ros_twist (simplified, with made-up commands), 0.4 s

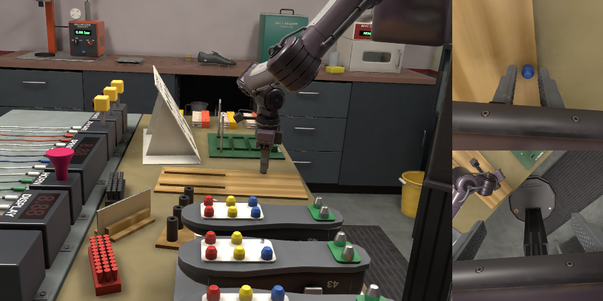R 376 23 589, 0 0 -100, 0 -100 0, 110. L 371 184 28, 0 0 -100, 41 -91 0, 27. Base. Camera -238 1269 487, 54 -78 -32, -81 -58 5

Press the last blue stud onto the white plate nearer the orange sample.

right_twist: {linear: {x: 0.000, y: 0.000, z: 0.000}, angular: {x: 0.00, y: 0.00, z: 0.00}}
right_gripper: {position: 0.110}
left_twist: {linear: {x: 0.000, y: 0.001, z: -0.018}, angular: {x: 0.00, y: 0.01, z: 0.02}}
left_gripper: {position: 0.027}
cmd_vel: {linear: {x: 0.000, y: 0.000}, angular: {z: 0.000}}
